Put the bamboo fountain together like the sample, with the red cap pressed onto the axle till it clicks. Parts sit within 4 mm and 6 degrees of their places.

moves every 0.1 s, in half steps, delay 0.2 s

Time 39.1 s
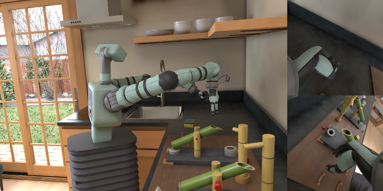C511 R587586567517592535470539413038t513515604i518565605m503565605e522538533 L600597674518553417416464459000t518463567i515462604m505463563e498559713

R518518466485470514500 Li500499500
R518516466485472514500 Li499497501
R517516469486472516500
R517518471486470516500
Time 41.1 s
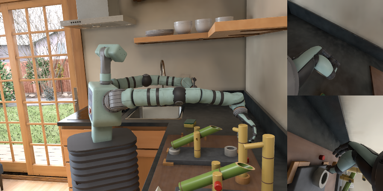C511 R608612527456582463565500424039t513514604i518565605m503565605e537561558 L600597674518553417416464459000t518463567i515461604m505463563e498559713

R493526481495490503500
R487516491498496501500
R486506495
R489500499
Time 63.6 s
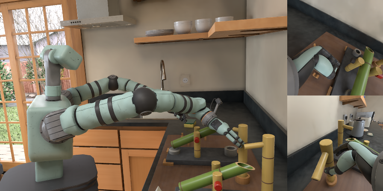C511 R581593477572570497496500400052t513507604i518571605m504572605e494545458 L544598565520553417417464457000t518463567i515460604m505463563e450548620

R506512498t500502500i500499500m500498500
R502506499
hold
hold
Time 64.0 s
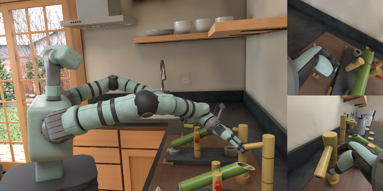C511 R584598477571570497496500400047t513510604i518569605m504570605e496548462 L544598565520553417417464457000t518463567i515460604m505463563e450548620

Rt500503500i500497500m500498500
Rt500505500i500495500m500495500
Ri500495500
Rt500505500i500495500m500495500
Ri500495500m500495500
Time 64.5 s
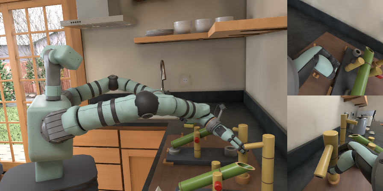C511 R584598477572570497496500400040t513513604i518566605m504566605e496548462 L544598565520553417417464457000t518463567i515460604m505463563e450548620

Rt500504500i500495500m500495500
Rt499503500i500495500m500495500
Rt499504500i500496500m500495500
Rt500504500i500496500m500495500
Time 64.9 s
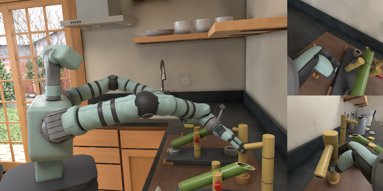C511 R584598477572570497496500400032t513517604i518561605m504561605e496548462 L544598565520553417417464457000t518463567i515460604m505463563e450548620

Rt500499500i500498500m500501500
Rt500504499m500500499
Rt500508498i500496499m500498499
Rt501512498i500494499m500496499
Ri500494498
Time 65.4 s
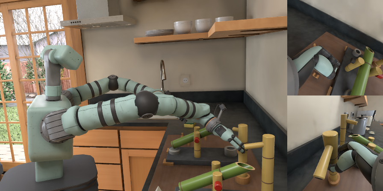C511 R584598477572570497496500400029t513517604i518558605m504559605e496548462 L544598565520553417417464457000t518463567i515460604m505463563e450548620

R496494499i499493498m500496499
R496486499m500495499
R496478501
R496466501t501511498m500496499
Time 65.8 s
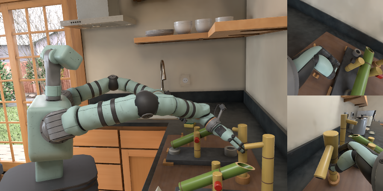C511 R584598477571570497496500400027t513519604i517558605m504558605e495547461 L544598565520553417417464457000t518463567i515460604m505463563e450548620

R496456499
R496456499
R498464501
R498476501
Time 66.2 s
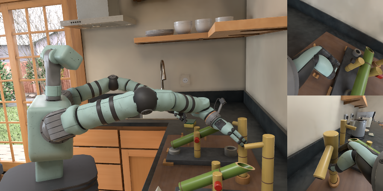C511 R584591477572570497496500400027t513519604i517558605m503558605e495544461 L544598565520553417417464457000t518463567i515460604m505463563e450548620

R496486499
R496492499
hold
hold
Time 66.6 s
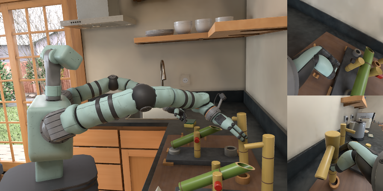C511 R584587477572570497496500400026t513519604i517558605m503558605e494542461 L544598565520553417417464457000t518463567i515460604m505463563e450548620

hold
hold
R496496499
hold
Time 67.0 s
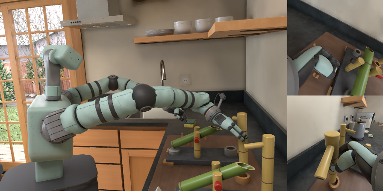C511 R584587477572570497496500400026t513519604i517558605m503558605e494542461 L544598565520553417417464457000t518463567i515460604m505463563e450548620

hold
R501480502500496500500
R508468508500490500500
R520470522500482500500
R532480535500472500500
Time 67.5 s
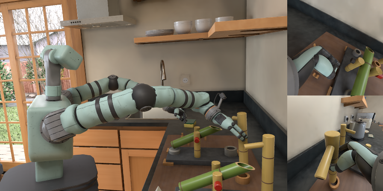C511 R585586477571570498497500400026t513519604i517558605m503558605e494541461 L544598565520553417417464457000t518463567i515460604m505463563e450548620

R536486540498466501500
R533490539498464501500
R529490538500464500500
R525490539500464500500
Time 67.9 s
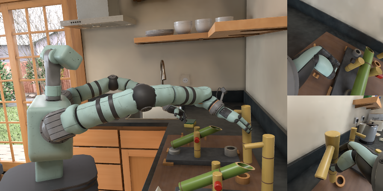C511 R592582485569571513519499402026t513519604i517558605m503558605e495543463 L544598565520553417417464457000t518463567i515460604m505463563e450548620

R517492539500462500500
R511492541500462500500
R507492542500464500500t500511498i500494499
R503492543500464500500
